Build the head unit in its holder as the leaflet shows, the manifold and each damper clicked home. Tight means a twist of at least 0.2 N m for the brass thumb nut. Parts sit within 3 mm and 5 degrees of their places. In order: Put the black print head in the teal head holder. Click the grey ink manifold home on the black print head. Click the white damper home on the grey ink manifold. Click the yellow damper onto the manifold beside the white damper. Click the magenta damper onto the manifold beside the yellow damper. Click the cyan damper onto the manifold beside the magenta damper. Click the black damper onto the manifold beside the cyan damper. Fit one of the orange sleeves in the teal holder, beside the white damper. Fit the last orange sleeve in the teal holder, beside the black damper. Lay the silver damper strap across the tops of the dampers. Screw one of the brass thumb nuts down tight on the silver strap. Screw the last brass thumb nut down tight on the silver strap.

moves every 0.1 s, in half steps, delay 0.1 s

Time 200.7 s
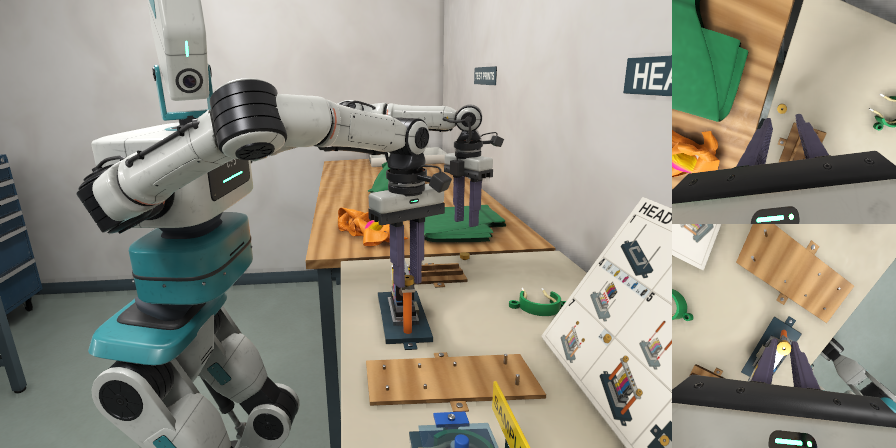C517 R529593446500600500404500471024e472511399 L581595538500600500543500410044e509527557

R500498500500604500510
R500498500500584500500
R500498500500560500500
R500498500500532500500
R500500500500506500500
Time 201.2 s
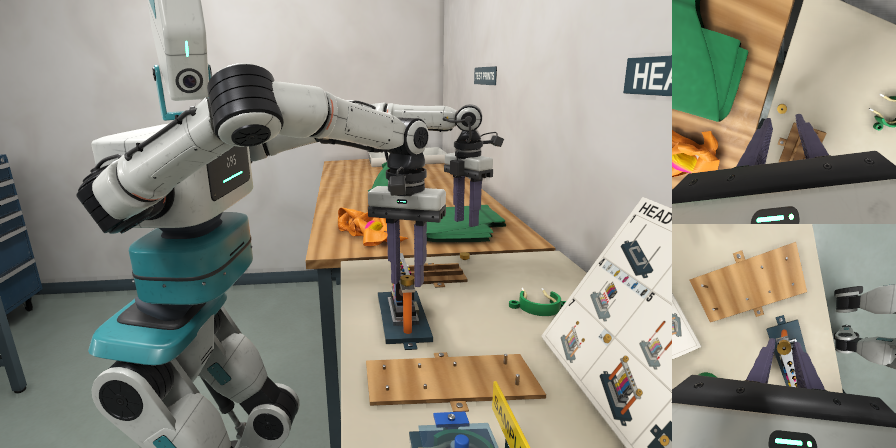C517 R529592446500600500411500547034e471507401 L581595538500600500543500410044e509527557

R500502500500478500500
R500502500500452500500
R500502500500424500500
R500500500500402500500e504512494
R500500500500394500500
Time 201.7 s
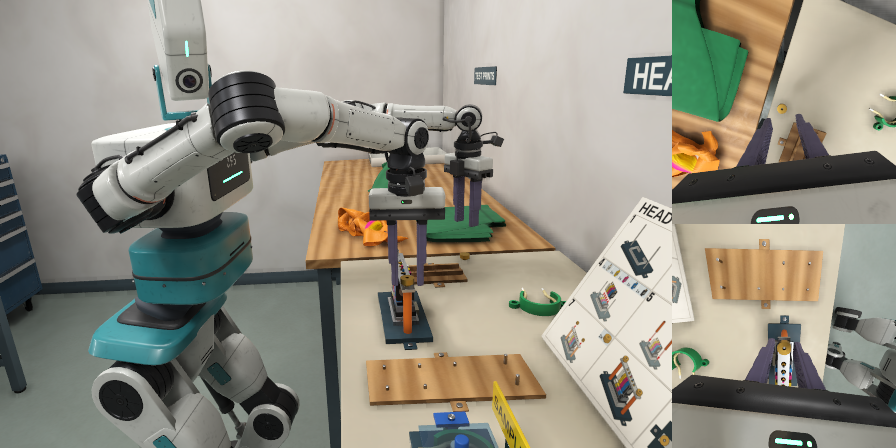C517 R529593446500600500400500505034e472509400 L581595538500600500543500410044e509527557

R500500500499392498500
R500500500500392500500
R500500500500392500500
R500502500500392500500
R498500501500392500500
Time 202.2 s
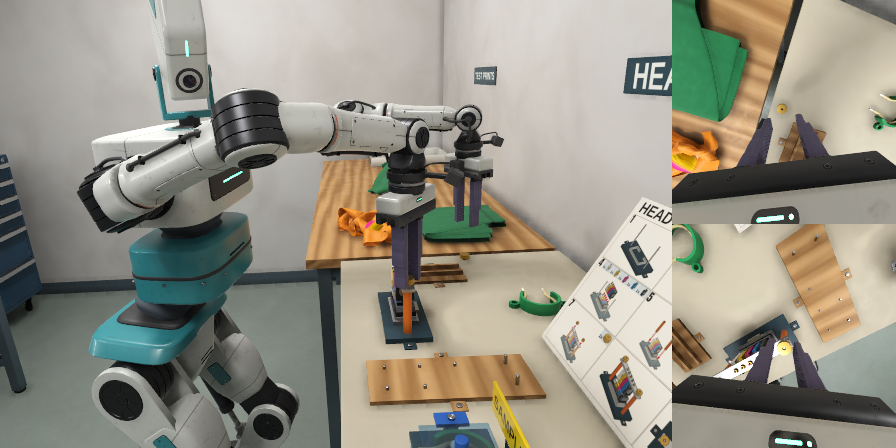C517 R529592446500600500445500416034e473513398 L581595538500600500543500410044e509527557

R500500500499392498500
R500500500499392498500e502510495
R500500500500392500500
R500500500500392500500
R500500500500392500500
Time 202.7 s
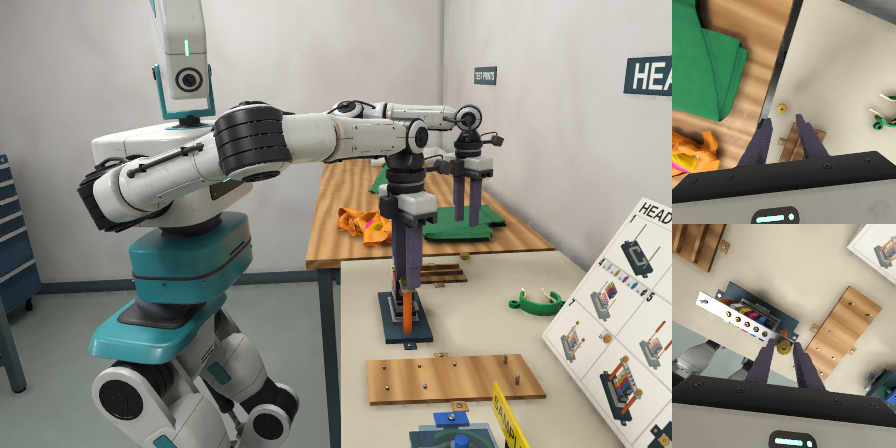C517 R529592446500600500545500411034e474518396 L581595538500600500543500410044e509527557

R500500500500392500500
R500502500500392500500e502508499
R500500500500392500500
R500500500500392500500
R500500500500392500500
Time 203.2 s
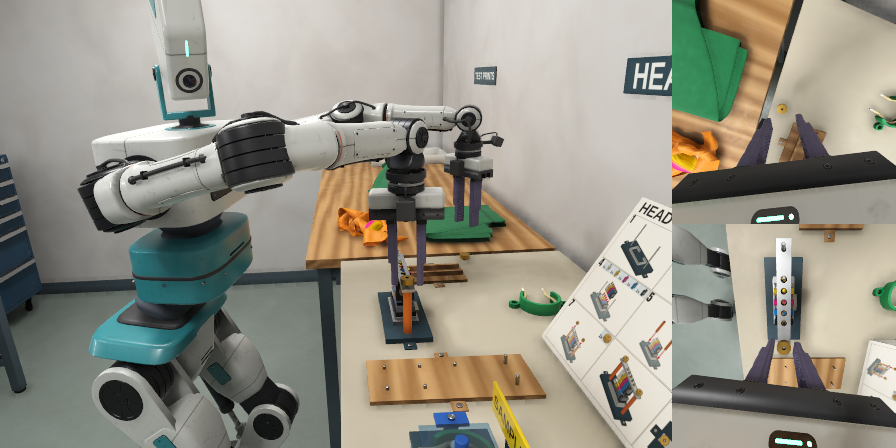C517 R529593447500600500600500504034e474522395 L581595538500600500543500410044e509527557

R500500500500394500500
R500500500500394500500
R499500498498392501500
R500500500500392500500e499504498
R500500500500392500500
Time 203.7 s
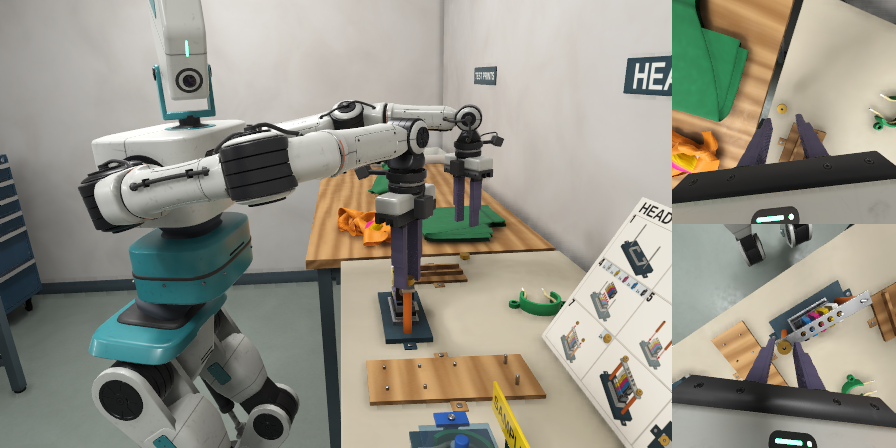C517 R529592446500600500556500583034e475525394 L581595538500600500543500410044e509527557

R500500500500392500500
R500500500500392500500
R500500500499396498466
R500500500499414498500
R500500500500438500500
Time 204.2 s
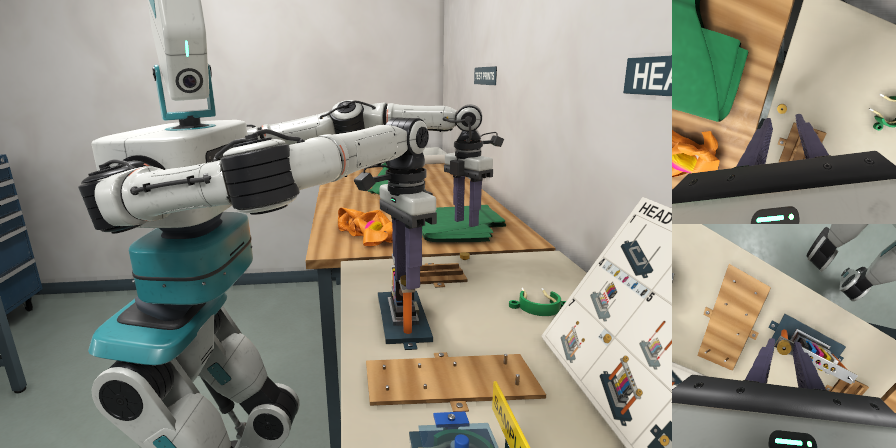C517 R529592446500600500461500592030e475528394 L581595538500600500543500410044e509527557

R500500500500468500500
hold
hold
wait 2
R500500500500522500500
R500500500500550500500e498488501
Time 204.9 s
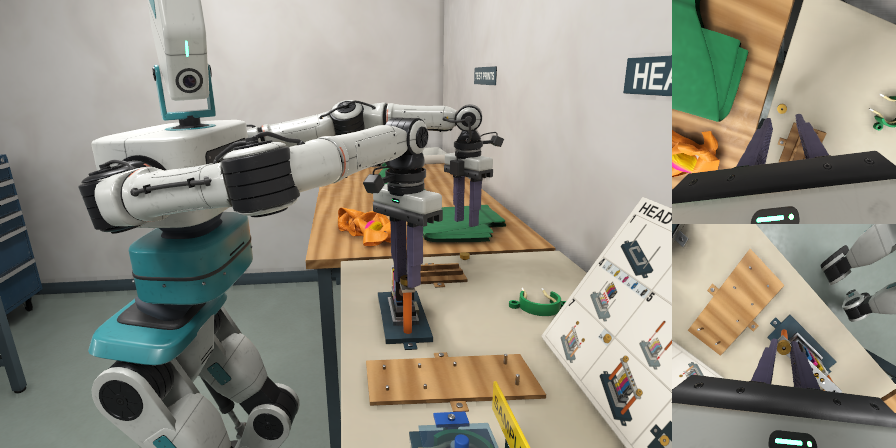C517 R529592446500600500444500583024e475528393 L581595538500600500543500410044e509527557

R500500500500576500500
R500500500500598500500
R500500500501606502500
R500500500501608502500
R500500500500608500500
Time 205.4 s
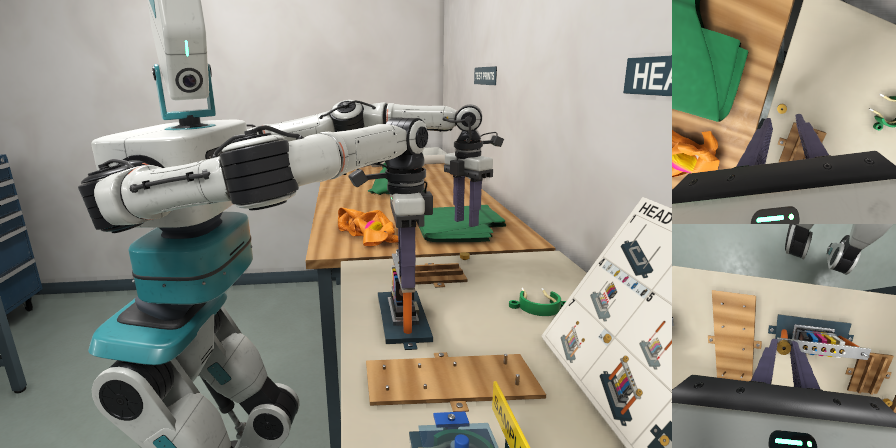C517 R529592446500600500515500599024e475526394 L581595538500600500543500410044e509527557

R500500500500608500500e496486500
R500500500500608500500
R500500500500608500500
R500500500500608500500
R500500500500608500500
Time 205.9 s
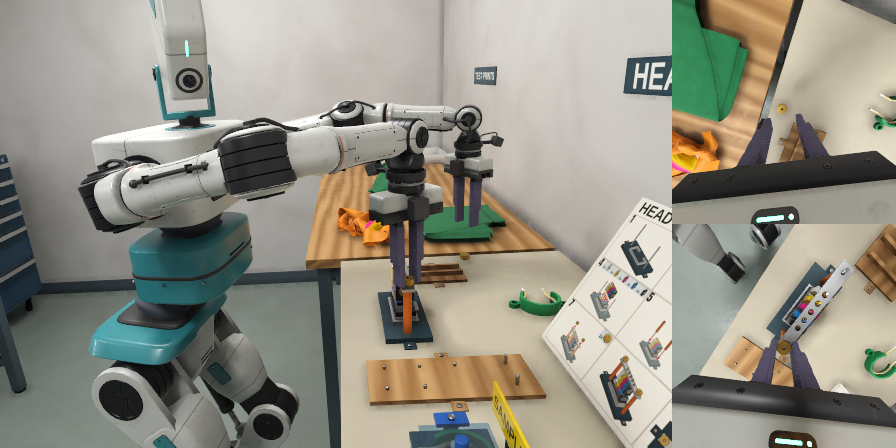C517 R529592446500600500593500538024e475523395 L581595538500600500543500410044e509527557

R500500500500608500500e496484502
R500500500500608500500
R500500500500608500500
R500500500500608500500
R500500500500608500500e496484504
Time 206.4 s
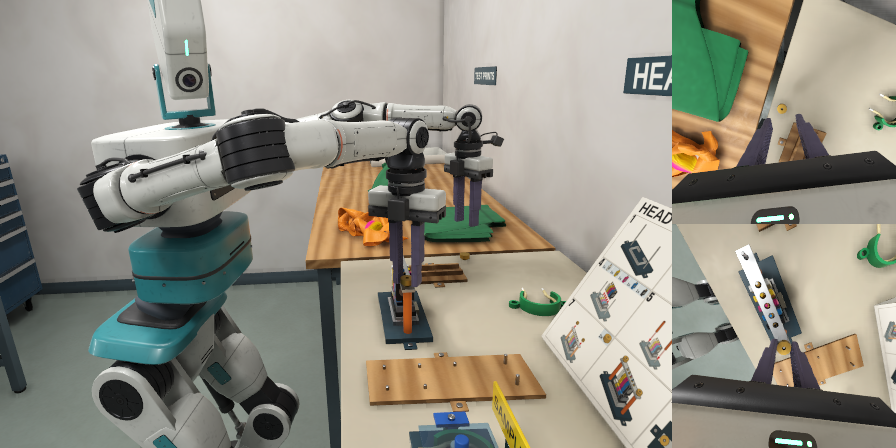C517 R529593446500600500579500439024e474520395 L581595538500600500543500410044e509527557

R500500500500608500500
R500500500500608500500
R500500500500608500500
R500500500500608500500
R500500500500608500500e495478507
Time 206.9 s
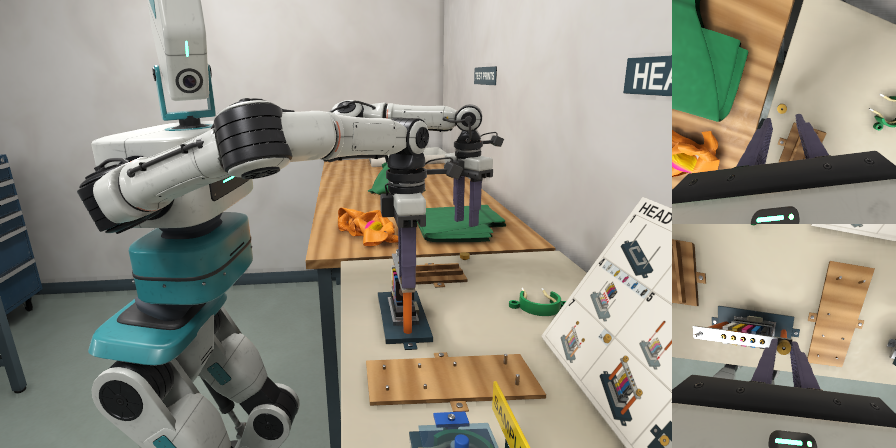C517 R529593446500600500488500401024e473516397 L581595538500600500543500410044e509527557

R500500500500608500500
R500500500500608500500
R500500500500608500500
R500500500500608500500
R500500500500608500500
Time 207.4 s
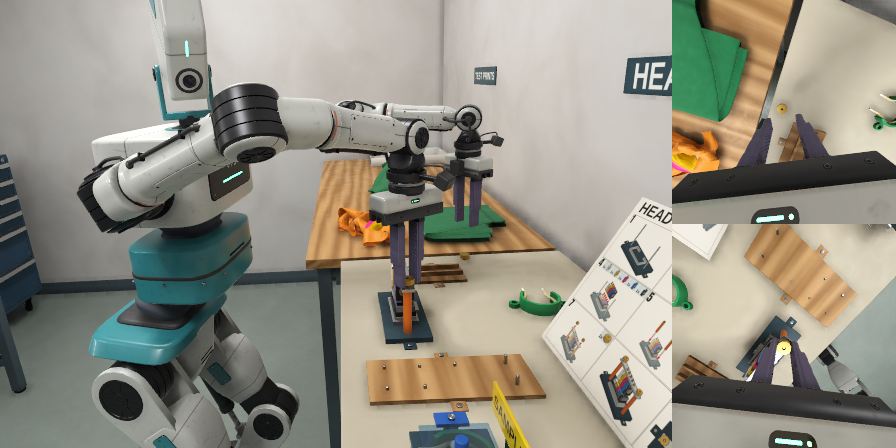C517 R529593446500600500408500461024e472511399 L581595538500600500543500410044e509527557

R500500500500604500510
R500500500500586500500
R500500500500562500500e496482511
R500500500500532500500
R500500500500506500500
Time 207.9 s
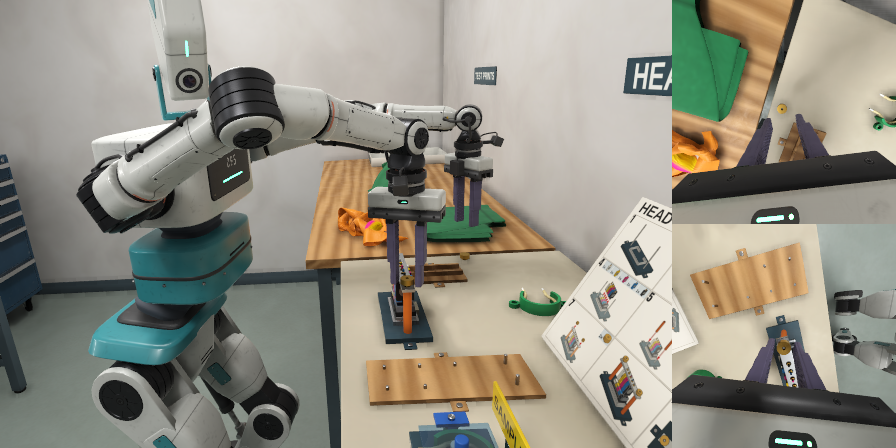C517 R529593446500600500410500544034e471507401 L581595538500600500543500410044e509527557

R500500500500478500500
R500500500500452500500
R500500500500424500500
R502500499500402500500
R500500500500394500500
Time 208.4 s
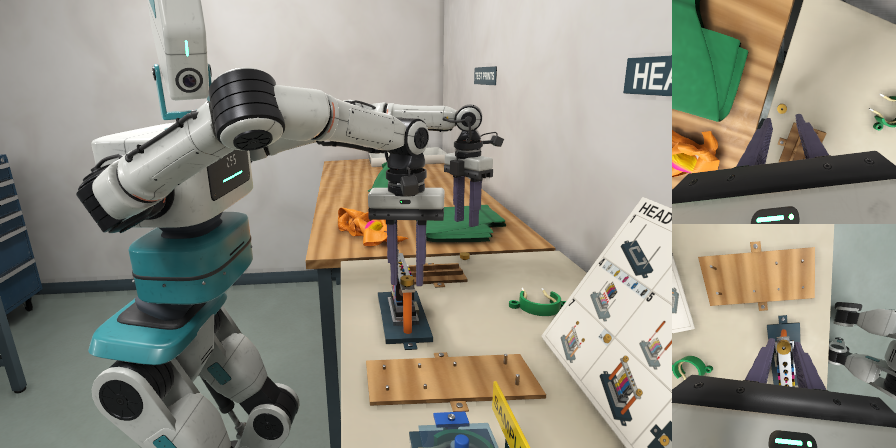C517 R529593447500600500401500514034e472508400 L581595538500600500543500410044e509527557

R500502500500392500500
R499500498499392498500
R500500500500392500500
R500500500500392500500
R500502500500392500500e502512495
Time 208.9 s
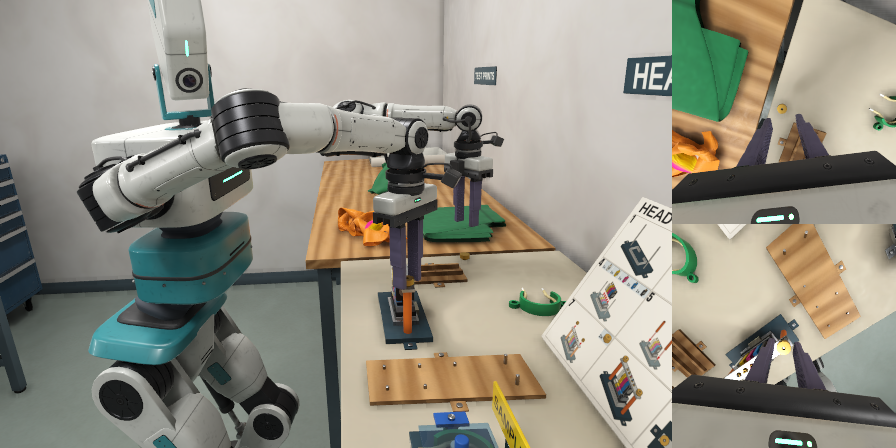C517 R529593446500600500437500422034e473514397 L581595538500600500543500410044e509527557

R500500500500392500500
R500500500500392500500
R500500500500392500500
R500500500500392500500
R500500500500392500500
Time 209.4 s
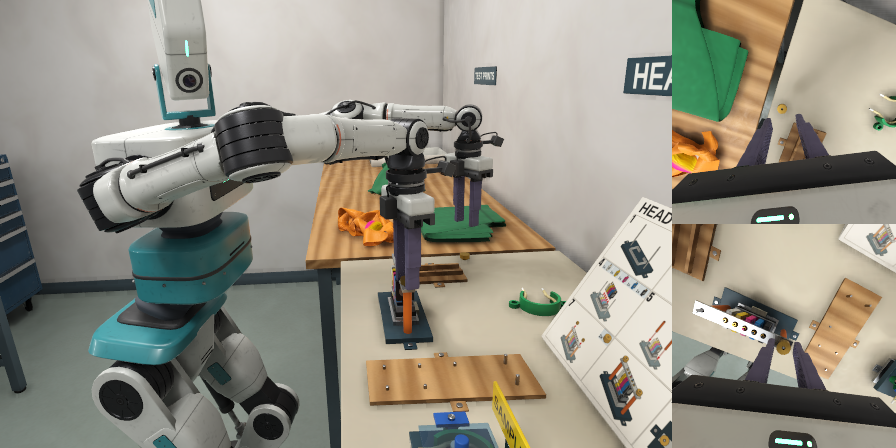C517 R529593446500600500535500406034e474519396 L581595538500600500543500410044e509527557

R500500500500392500500e501508497
R500500500500392500500
R500500500500392500500
R500502500500392500500
R500500500500392500500
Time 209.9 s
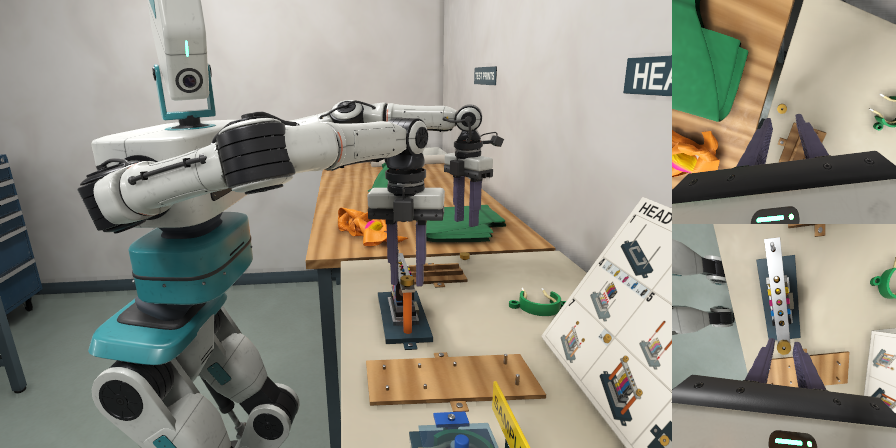C517 R529593446500600500599500483034e474522395 L581595538500600500543500410044e509527557

R500500500500392500500
R500500500500392500500e503504501
R500500500500392500500
R500500500500392500500
R500500500498392501500
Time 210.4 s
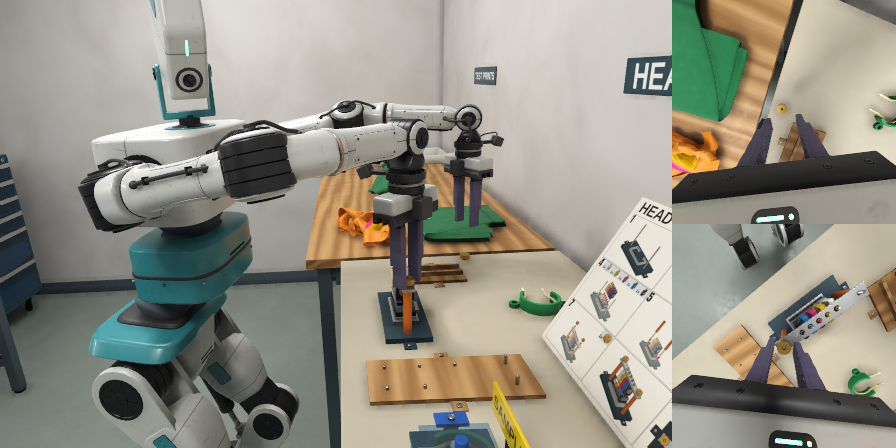C517 R529593446500600500564500577034e475525394 L581595538500600500543500410044e509527557

R500500500498392501500
R500500500500392500500
R500500500500396500465
R500500500500416500500e500502500
R500500500500440500500
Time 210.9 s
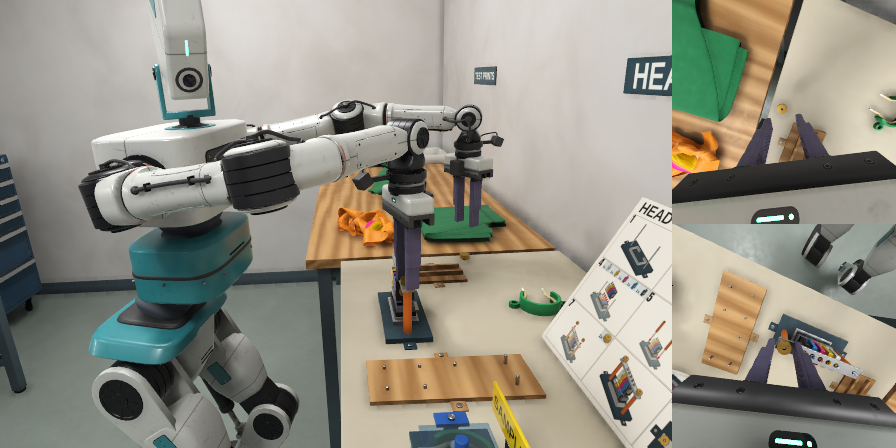C517 R529593446500600500467500595034e475528394 L581595538500600500543500410044e509527557

R500500500500468500500
R500500500500490500500
hold
hold
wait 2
R500500500500524500500
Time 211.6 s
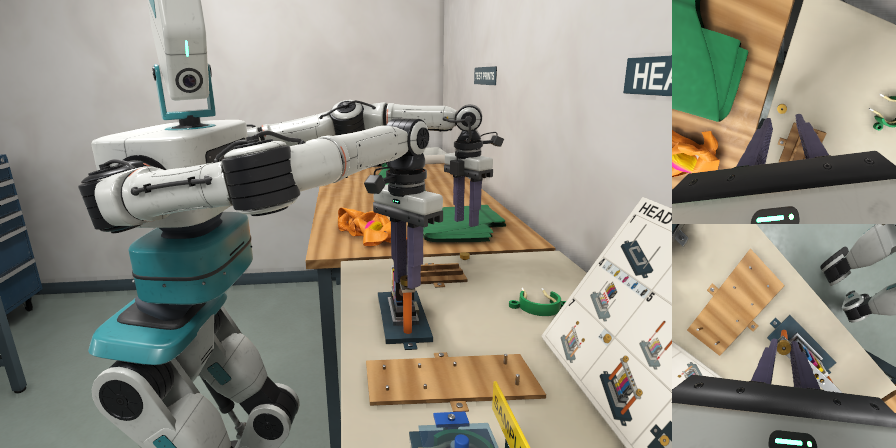C517 R529593446500600500442500581024e475528394 L581595538500600500543500410044e509527557

R500500500500550500500
R500500500500576500500
R500500500500598500500
R500500500500606500500e499486503
R500500500500608500500
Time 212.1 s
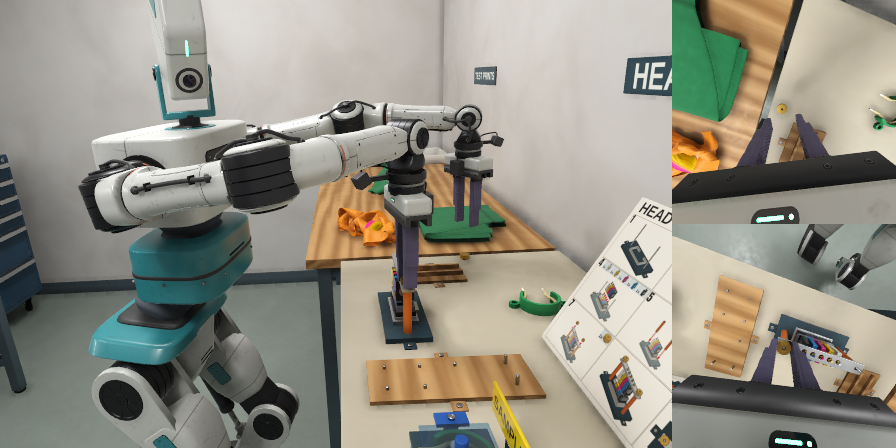C517 R529593446500600500494500600024e475527394 L581595538500600500543500410044e509527557

R500500500500608500500
R500500500500608500500
R500500500500608500500
R500500500500608500500e496484502
R500500500500608500500
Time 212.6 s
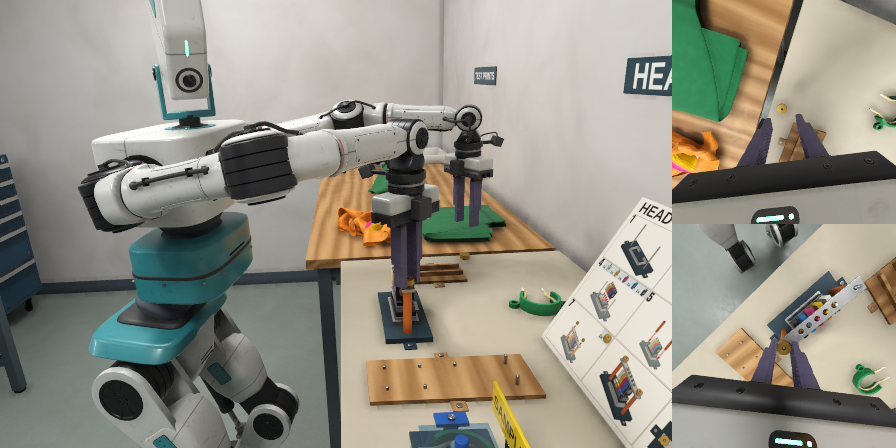C517 R529593447500600500588500547024e474523394 L581595538500600500543500410044e509527557

R500500500500608500500
R500500500500608500500
R500500500500608500500
R500500500500610500500
R500500500500610500500e495482503
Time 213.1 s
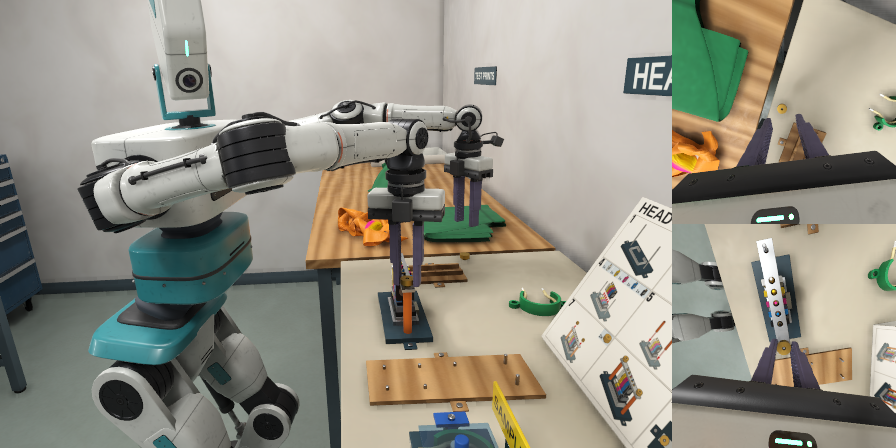C517 R529593447500600500590500457024e474521395 L581595538500600500543500410044e509527557

R500500500500608500500
R500498500500608500500
R500498500500608500500
R500498500500608500500
R500498500500608500500e496482506
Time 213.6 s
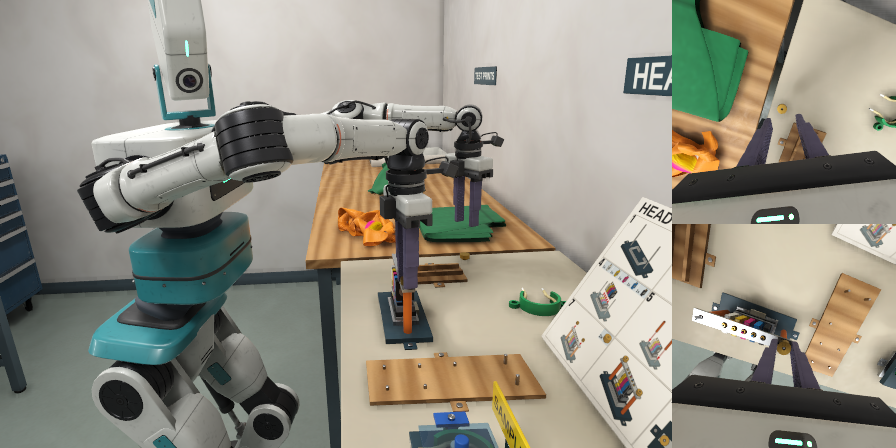C517 R529593446500600500497500400024e474517397 L581595538500600500543500410044e509527557

R500498500502608499500
R500498500502608499500
R500498500500608500500
R500498500500608500500e496478511
R500498500500608500500
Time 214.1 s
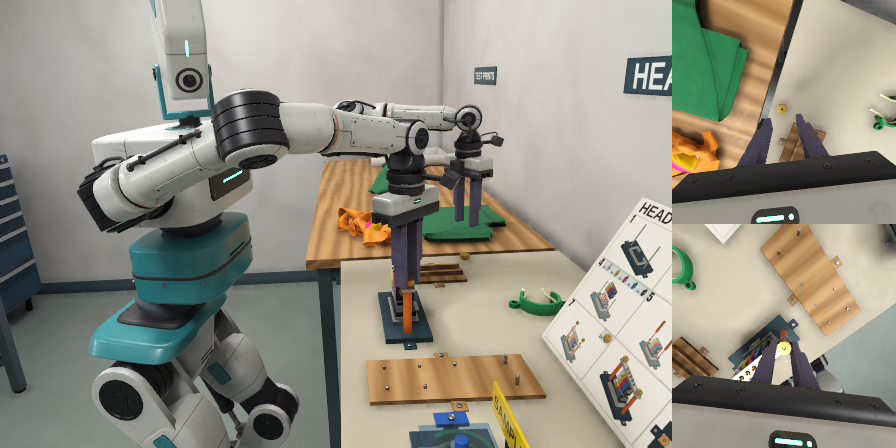C517 R529593446500600500418500443024e473513398 L581595538500600500543500410044e509527557

R500498500500608500500
R500498500500606500510
R500498500500586500500
R500498500500560500500
R500498500500532500500
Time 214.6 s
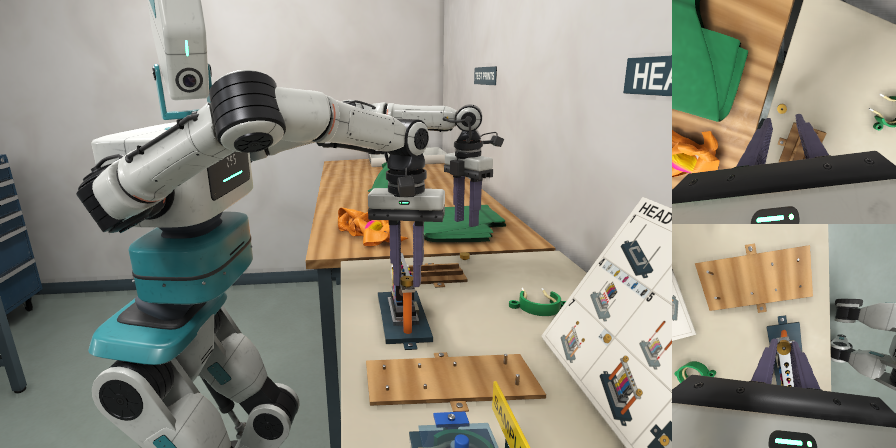C517 R529593446500600500406500535024e472508401 L581595538500600500543500410044e509527557

R500500500500506500500
R500502500500478500500
R500502500500452500500
R500502500500424500500
R500500500500402500500e503514492
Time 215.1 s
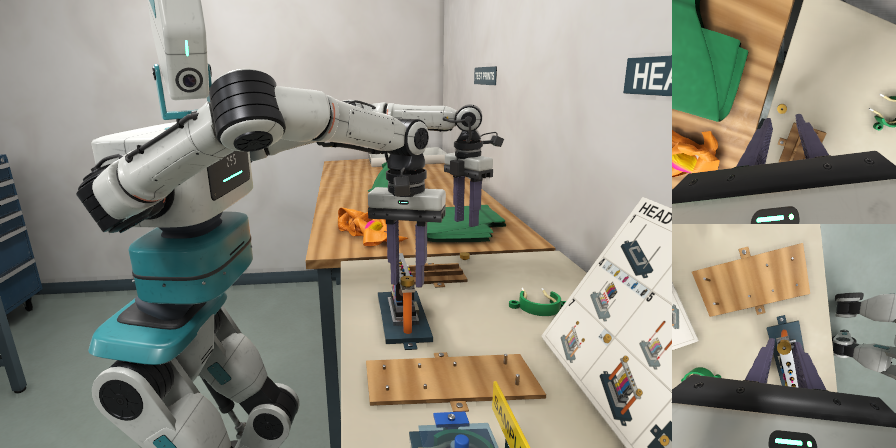C517 R529593446500600500405500532034e472508400 L581595538500600500543500410044e509527557

R499500498500394500500
R500500500500392500500
R500500500500392500500
R500500500500392500500
R500500500500392500500
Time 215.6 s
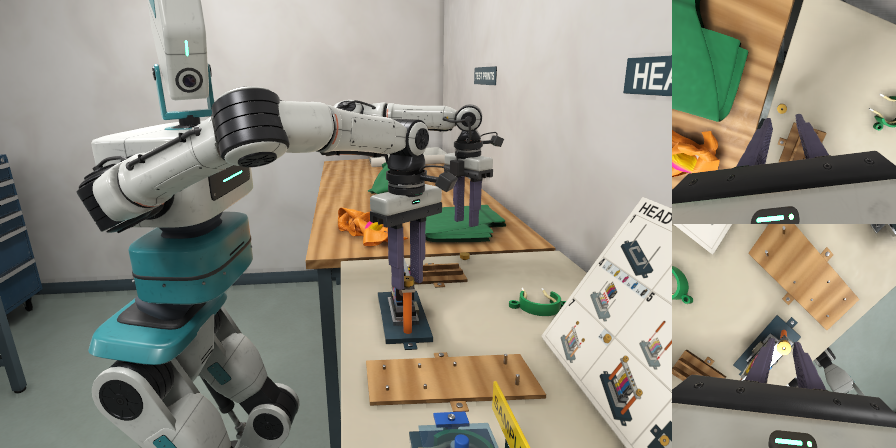C517 R529593446500600500422500437034e473513398 L581595538500600500543500410044e509527557

R500500500500392500500
R500500500500392500500e500510496
R500500500500392500500
R500500500500392500500
R500502500500392500500
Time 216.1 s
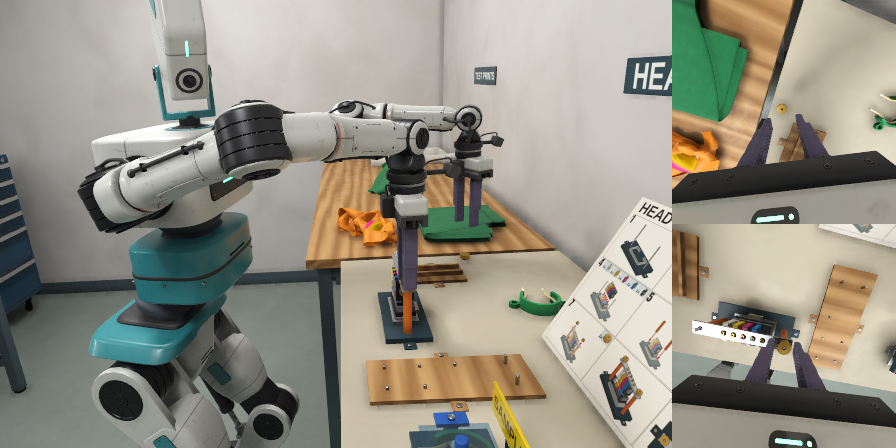C517 R529593446500600500515500401034e474518396 L581595538500600500543500410044e509527557

R500500500500392500500
R500500500500392500500
R500500500502392499500e500506496
R500500500500392500500
R500500500500392500500
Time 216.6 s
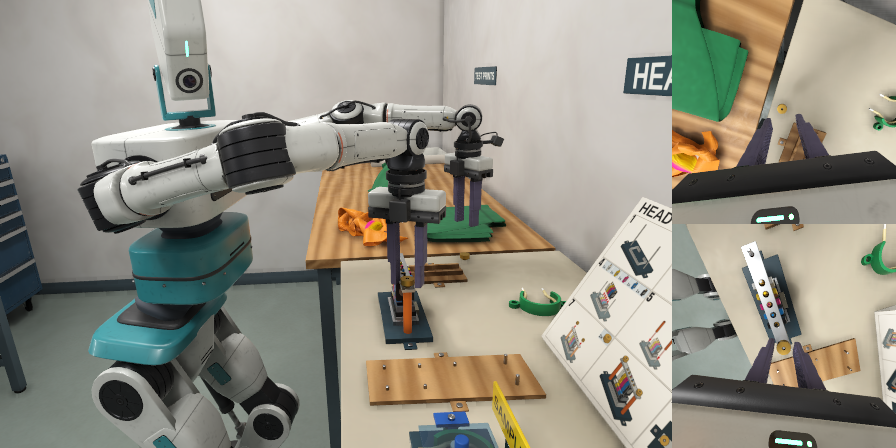C517 R529593446500600500596500473034e474522395 L581595538500600500543500410044e509527557

R500502500500392500500
R500500500500392500500
R500500500500392500500
R500500500500392500500
R500500500500392500500e499504498
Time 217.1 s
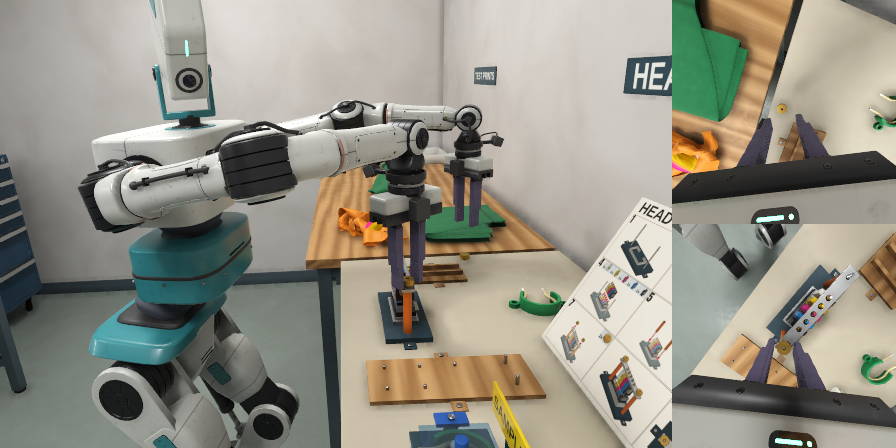C517 R529593446500600500579500561034e475525394 L581595538500600500543500410044e509527557

R499500498500392500500
R500500500500392500500
R500500500500392500500
R500500500499396498465
R500500500499416498500
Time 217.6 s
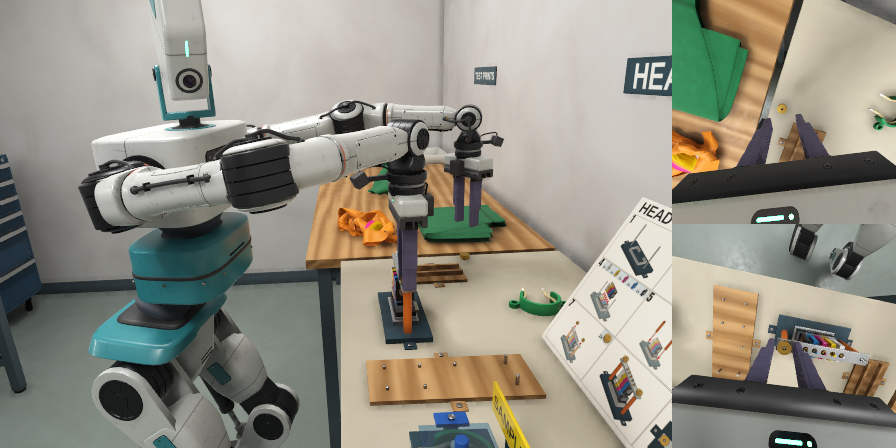C517 R529593446500600500487499599034e475528394 L581595538500600500543500410044e509527557

R500500500498440501500
R500500500498468501500
R500500500500490500500
hold
hold
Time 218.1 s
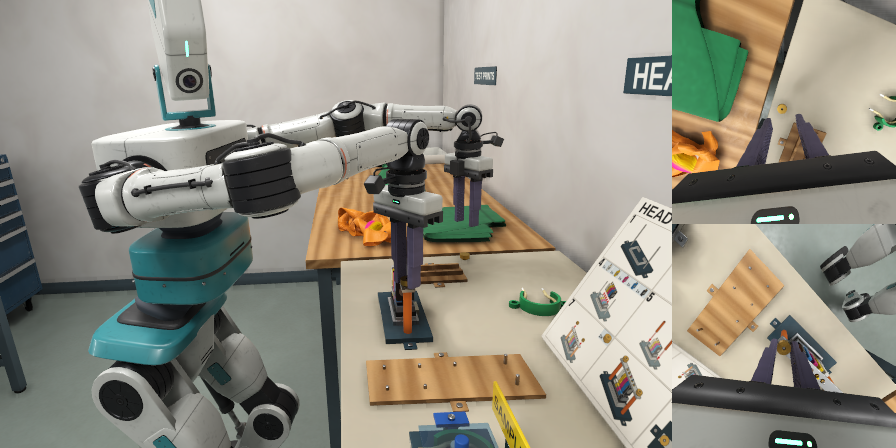C517 R529593446500600500442500582024e475529394 L581595538500600500543500410044e509527557

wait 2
R500500500500522500500e498488501
R500500500500548500500
R500500500500572500500
R500500500500590500500
R500500500500598500500
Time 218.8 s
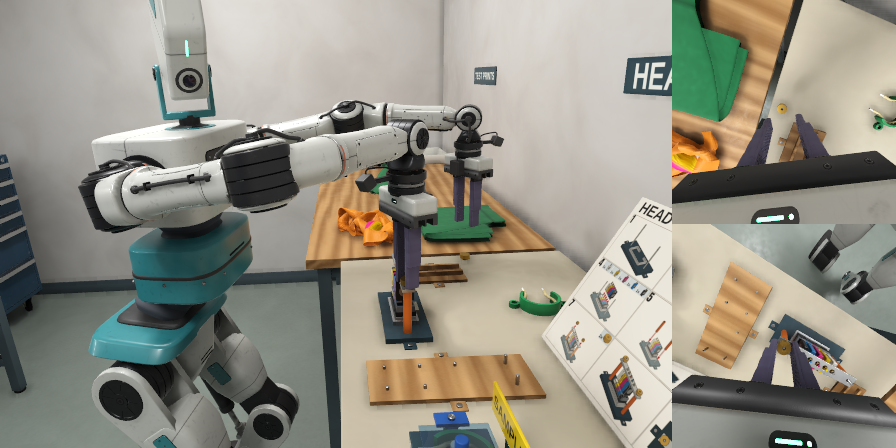C517 R529593446500600500473500596024e475527394 L581595538500600500543500410044e509527557

R500500500500602500500
R500500500500602500500
R500500500500602500500
R500500500500602500500
R500500500500600500500e496484502
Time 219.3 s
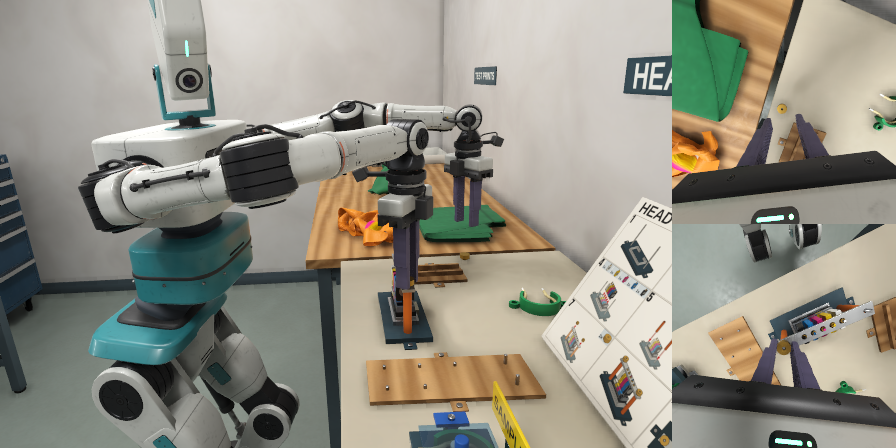C517 R529593447500600500564500577024e475526394 L581595538500600500543500410044e509527557

R500500500500600500500
R500500500500602500500
R500500500500602500500
R500500500500602500500
R500500500500600500500
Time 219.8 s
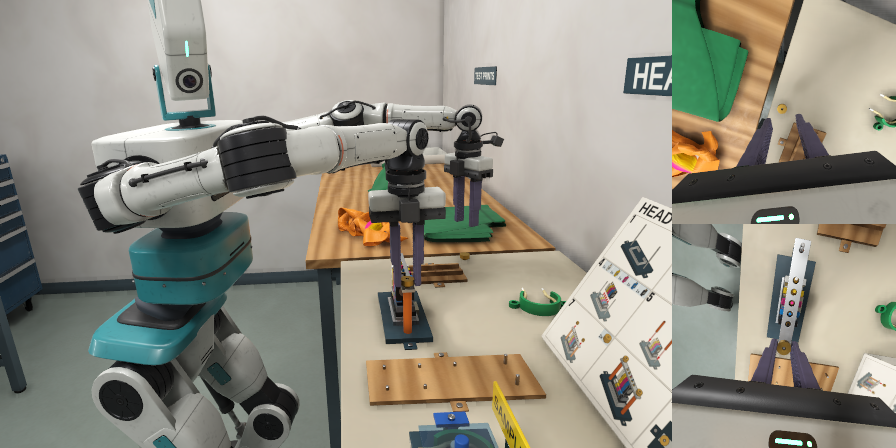C517 R529593447500600500600500491024e474523395 L581595538500600500543500410044e509527557

R499500498500600500500e497484504
R499500498500602500500
R500500500500602500500
R500500500500602500500
R500498500500602500500
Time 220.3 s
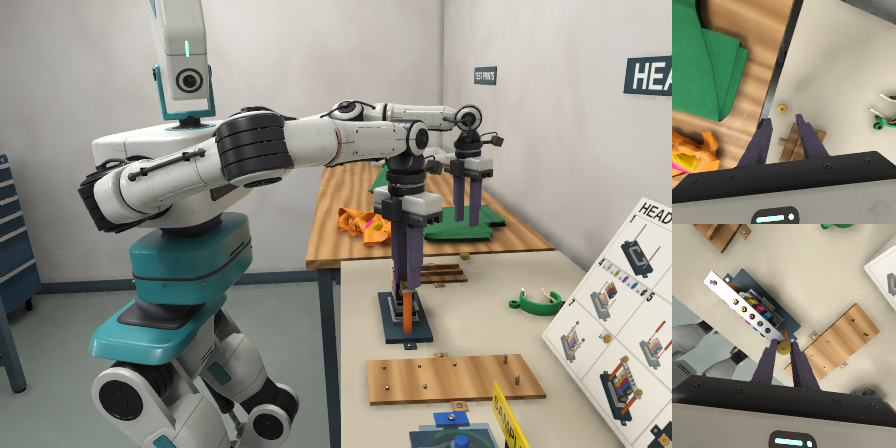C517 R529593446500600500548500412024e474519396 L581595538500600500543500410044e509527557

R500498500500600500500
R500498500500600500500e496482504
R500498500500602500500
R500498500500602500500
R500498500500602500500
